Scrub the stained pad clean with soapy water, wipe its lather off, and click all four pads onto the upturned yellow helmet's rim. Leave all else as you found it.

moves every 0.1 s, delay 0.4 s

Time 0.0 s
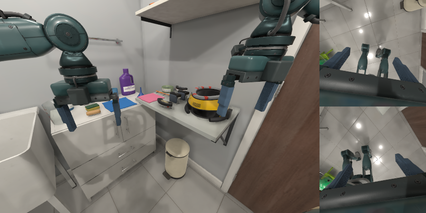C525 R555533310501600500598499522110e611492262 L458547312499600500598501521110e400504266 E487526

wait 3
R500501500e502497501 L500501500e499497501
Re503494501 Le498494501
Re503492502 Le497493501
Re503492502 Le497493502
Re503490502 Le497491502
Re503489502 Le497490502
Re504488503 Le497489502
Re504487504 Le497488503
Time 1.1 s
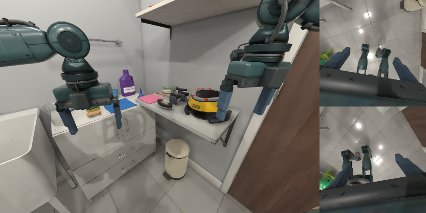C525 R555536310500600500598500522110e612493262 L458550312499600500598501521110e399505267 E487526

R500501500e504485504 L500501501e497488503
Re503484504 Le497487503
Re503484504 Le497487503
Re503485505 Le497487503
R499500500e503485505 Le498487503
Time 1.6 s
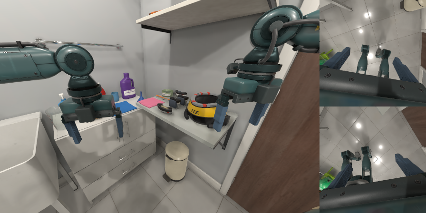C525 R555545310501600500598500522110e614495263 L458559312499600500598501521110e398509268 E487526

Re502484505 Le498487503
R500500501e502484505 Le498488504
Re502484505 Le499488504
Re501484505 Le499487503
Re501485505 Le499488503
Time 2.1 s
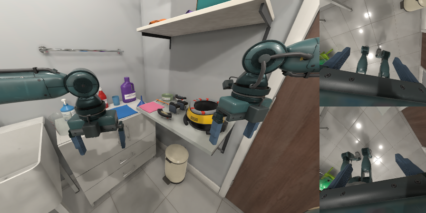C525 R555557310501600500598500522110e616498266 L458571312499600500598501521110e396513270 E487526

Re501486505 L500499500e499489503
Re501488505 Le500491503
Re500489504 Le500492503
R500499500e500491503 L500500500e500494502
Re500493503 Le500495501
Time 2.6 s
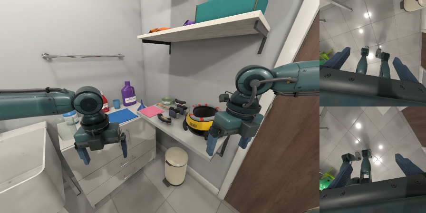C525 R555568310500600500598500522110e617501269 L458582312499600500598501521110e396518271 E487526

hold
hold
hold
hold
hold
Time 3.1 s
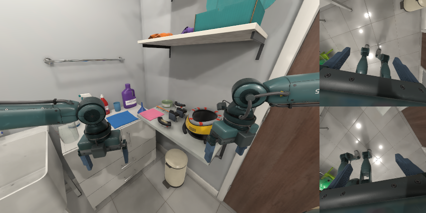C525 R555575310500600500598500522110e617502271 L458589312500600500598501521110e395521273 E487526

hold
L500499501
L500499504502501499500
L501499508505504498500
L502499513508507497500
L502498518511509497500e496498496
L503496522514512496500e494498494
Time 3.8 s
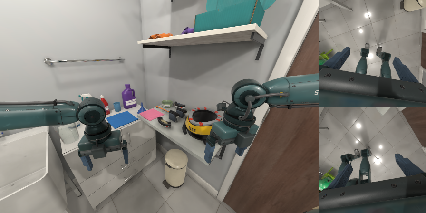C525 R555575310500600500598500522110e617502271 L458589312500600500598500521110e395521273 E487526

L504493526517515496500e492501493
L505489529521518496500e491502491
L506484531524520497500e490502490
L507479531527523498500e489504489
L509473530530526500500e488503487
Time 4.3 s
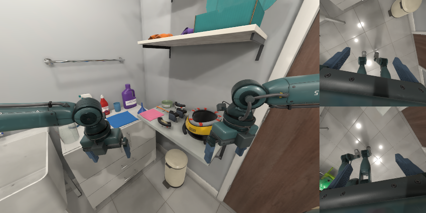C525 R555576310500600500598500522110e617503271 L459588320506599516600493506110e393521271 E487526

L510467527533528503500e488503486
L512460523536530506500e488505486
L514455516539531508500e487505484
L515452507542532511500e487506483
L517452496544533514500e487505482
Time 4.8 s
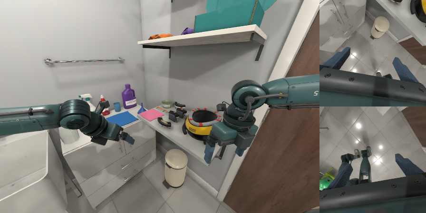C525 R555576310500600500598500522110e617503271 L463579337525582552593495462110e388523265 E487526

L518453485546533516500e487507481
L519456473549532518500e488506480
L519461460552533520500e488508479
L518470450552532522500e489507479
L516479443554532523500e490507480
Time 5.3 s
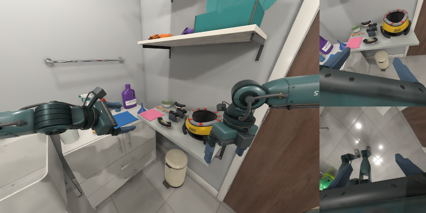C525 R555576310500600500598500522110e617503271 L471555343555539574553552433110e381525257 E487526

L515489436556532524500
L512501433557533525500
L507511433559535525500
L500522438558535525500
L492531446556536525500
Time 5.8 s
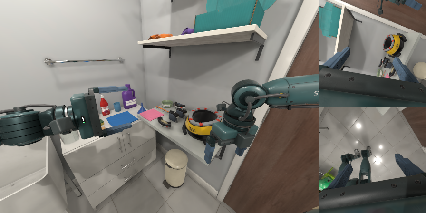C525 R555576310500600500598500522110e617503271 L480536320588504547495600499110e375528245 E487526

L484538454554537525500
L475541465549536524500
L468541475543535524500
L461540484539534525500
L457535492534532525500
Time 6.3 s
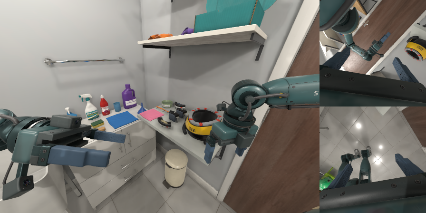C525 R555576310500600500598500522110e617503271 L482544286597526497493538592110e372531239 E487526

L455529498529530525500
L454524503524528524500
L455517506519525523500
L457511507515521522500
L462507508512518520500
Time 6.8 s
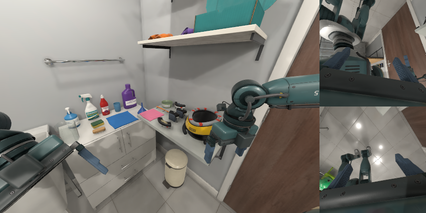C525 R555576310500600500598500522110e617503271 L463565274565574482553473580110e371532235 E487526

L466504507510515518500
L471501506507512515500
L477499505505509512500
L483498504504507509500
L488499502502505506500
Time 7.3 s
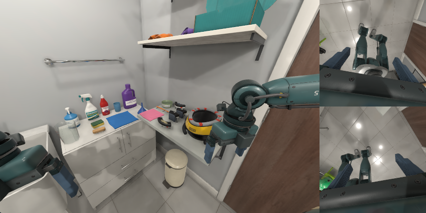C525 R555576310500600500598500522110e617503271 L440574277522597492591482538110e371532233 E487526

L494500501501502504500
hold
hold
hold
hold
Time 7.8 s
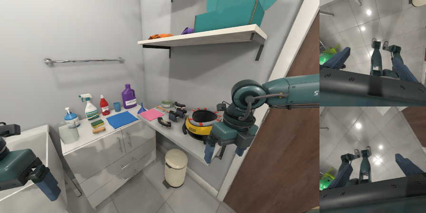C525 R555576310500600500598500522110e617503271 L428574279501600500598499521110e370532231 E487526

R501500500500501500500
R502499500
R504498500501502500500
R506498501501503501500e505503493
R508498500500504501500e506504492
R510498500500505502500e508505489
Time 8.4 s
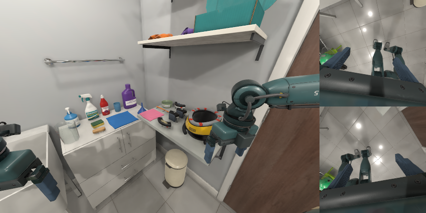C525 R555576310500600500598500521110e617503271 L428574279500600500598500521110e371532232 E487526

R511498500501506502500e509507487
R511498499501507502500e510510487
R511498498501507503500e511512486
R511499498500507503500e512513486
R511500498500507504500e511515487
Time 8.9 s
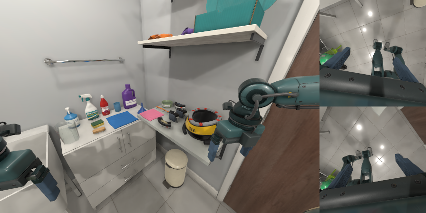C525 R559575310498600501599502515110e620505267 L428574279500600500598500521110e371532232 E487526

R509501498500506505500e511518488
R507501497499506505500e511520490
R506502496499506505500e510522491
R503503497499505506500e510524492
R500504496499503506500e508525496
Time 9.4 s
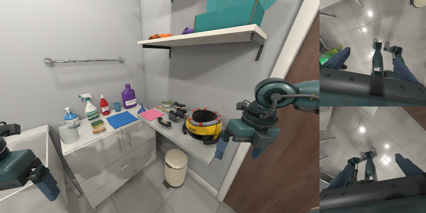C525 R565574309492600502600507502110e626512259 L428574279500600500598500521110e371532232 E487526

R498505496498502505500e507527501
R495505497498501505500e506528504
R492505498498500505500e505527506
R490504498498499505500e503524508
R488503498498497504500e501521512
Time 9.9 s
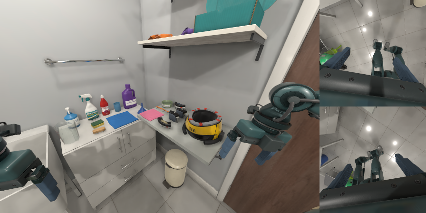C525 R567575308481598502598519492110e632524255 L428574279500600500598500521110e371532232 E487526

R486503498498496503500e500520516
R485502498499495502500e498517518
R485501498499494501500
R486500499499494499500e494512521
R487499499500494498500e493507522 Le500504500
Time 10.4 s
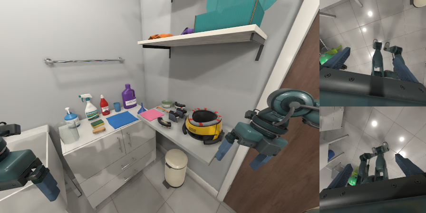C525 R563577306472596498596527492110e634538259 L428574279500600500598500521110e371532232 E487526

R487499499501493497500e493503522
R488497499501493496500e491499522 Le501501501
R489497500501494495500e491495521 Le500500500
R492497500502495495500e491495517
R494497500502495494500e491492516
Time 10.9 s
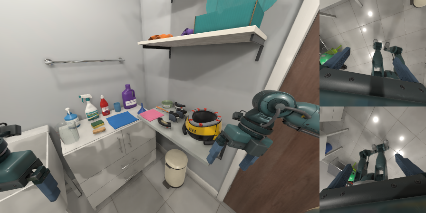C525 R555579305472596494596528501110e631545269 L428574279500600500598500521110e370532232 E487526

R496497501502495494500e491491515
R497496502502496494500e492489513
R498497501502496494500e491489512
R499497501503497494500e493488509
R500497501503498494500
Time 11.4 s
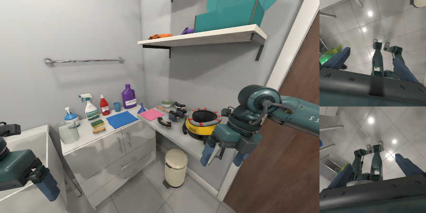C525 R550577305482598494597519513110e626543280 L428574279500600500598500521110e370532232 E487526

R500496501502498495500e495489506
R500497501502498495500e495491506 L500500500
R500497501502499496500
R501499501501500497500e498494502
R501499501
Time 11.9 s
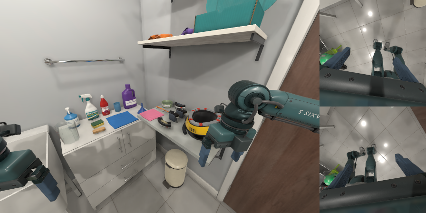C525 R549575306493600498598507520110e623537286 L428574279500600500598500521110e371533232 E487526

hold
hold
hold
E504507
E517528
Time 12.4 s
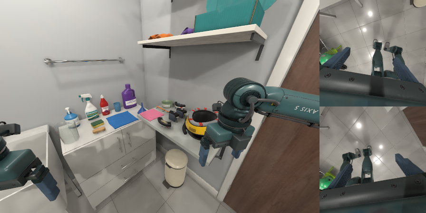C525 R550574306500600500598500522110e621533288 L428574279500600500598500521110e371532232 E487526

E533556
E545575
E545575
E532553
hold
hold
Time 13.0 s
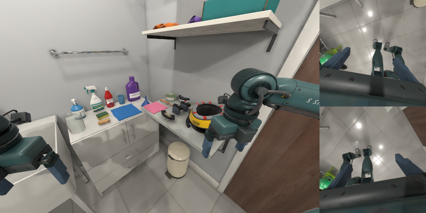C531 R554571304500600500599500516110e624531282 L431571284500600500599500515110e371530240 E491531

hold
hold
hold
hold
hold
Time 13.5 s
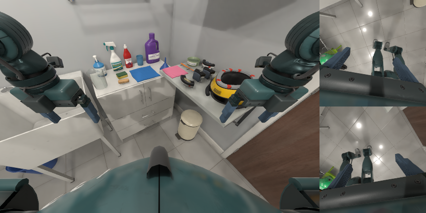C546 R566566298500600500600500500110e631525265 L441566298500600500600500499110e375524264 E500547

B504502495
B510506487
B519510476
B527514465
B534517456
B541521447
B548523440
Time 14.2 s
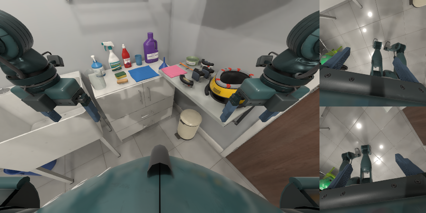C546 R566565298500600500600500500110e631525265 L441565298500600500600500499110e375524263 E500547

B553525433
B557527428
B561529423
B563529420
B563529420
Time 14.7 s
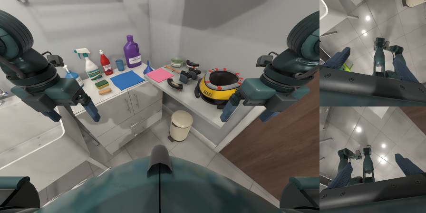C546 R566565298500600500600500500110e632525265 L441565298500600500600500499110e376524259 E500547

B563529421
B563529421
B559527425
B555526430
B551524436
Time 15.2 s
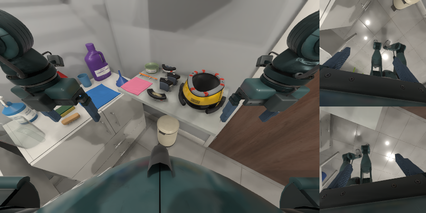C546 R566565298500600500600500500110e632525265 L441566298500600500600500499110e376524257 E500547

B546522441
B539519450
B532517458
B525513468
B517509478
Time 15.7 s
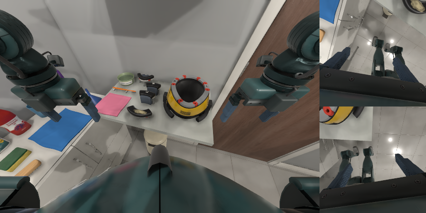C546 R566565298500600500600500500110e632525265 L441566298500600500600500499110e376524259 E500547

B509505488
B503503496
B502507496
B504514492
B508522486
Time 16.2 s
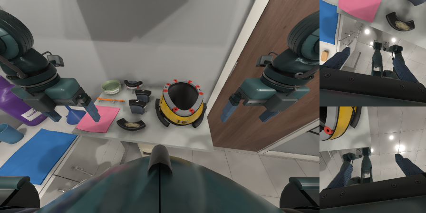C547 R566566298500600500600500500110e631525264 L441566298500600500600500499110e375524263 E500547

B511527483
B513531480
B513533480
B513532480
R500500500 B512530481
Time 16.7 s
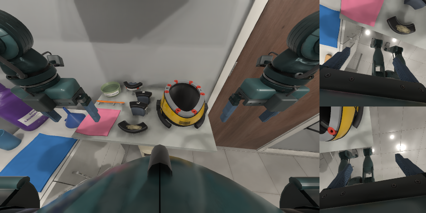C546 R566565298500600500600500500110e632525265 L441565298500600500600500499110e376524263 E500547

B510525484
B507519488
B504512492
hold
hold
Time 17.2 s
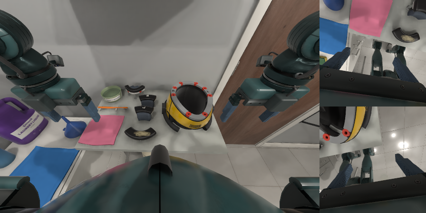C546 R566565298500600500600500500110e633525264 L441566298500600500600500499110e376524263 E500547

hold
hold
hold
L501505508500493500494
L502510517500485500484
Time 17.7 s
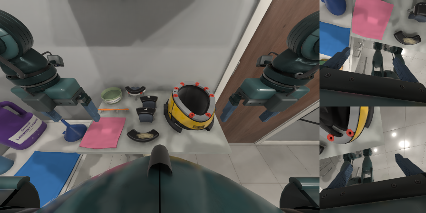C546 R566566298500600500600500500110e631525264 L441565298500600500600500499110e375524265 E500547

L503515527500478500500
L504517532500473500488
L505519535500470500500
L505520536500469500489
L505520536500469500500e512500520
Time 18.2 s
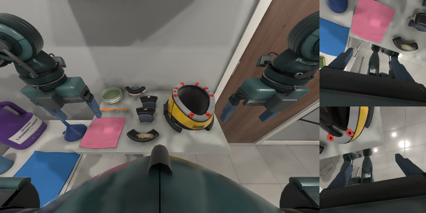C546 R566566298500600500600500500110e631525264 L441568303500600500599500514094e376525267 E500547

L505520536501469500488
L505519536501470500500
L505520536501470499489
L504520537501469500500
L504520536500469500490
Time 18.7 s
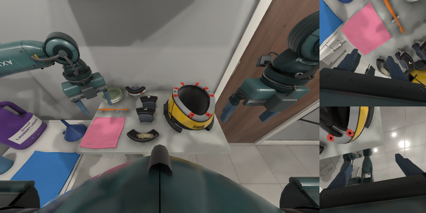C546 R566565298500600500600500500110e631525264 L444579322500600499576501565070e382526278 E500547

L505519535501470500500
L505518533501472500495e519503518
L504514526501478500500
L502509518501485499500
L501505509500492499500
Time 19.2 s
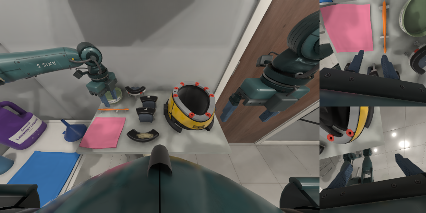C546 R566565298500600500600500500110e631525264 L447590341500600499528501596045e391528289 E500547

L500501502500497500500
hold
L500500500
L501502500500501500495
L504512500
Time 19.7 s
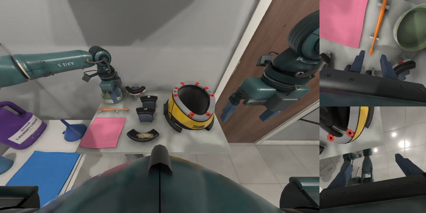C546 R566565298500600500600500500110e631525264 L448595351500600500498500600040e398530296 E500547

L507523500500502500494
L509530501
L508531501500502500500
L506527500
L503521500
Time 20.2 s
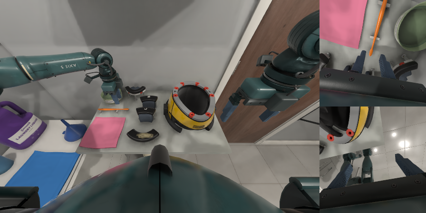C546 R566565298500600500600500500110e631525264 L449599351500600500499500600032e398531296 E500547

L501518500
L500516500
L500510500
L500503500
hold
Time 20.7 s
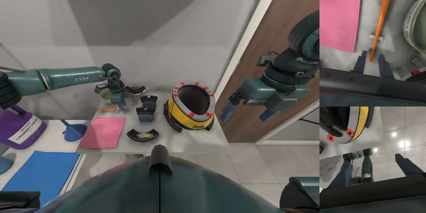C546 R566565298500600500600500500110e631525264 L452613351500600500501500600031e402538299 E500547

L500500500501500500469
hold
L500500500500500500500
hold
hold
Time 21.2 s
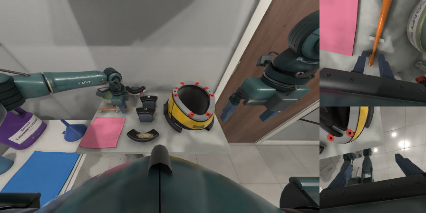C546 R566565298500600500600500500110e631525264 L452617351500600500501500600030e402540299 E500547

hold
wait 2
L499489500500500503500
L497478500500500507500
L495471502500500510500
L492471505500500512500
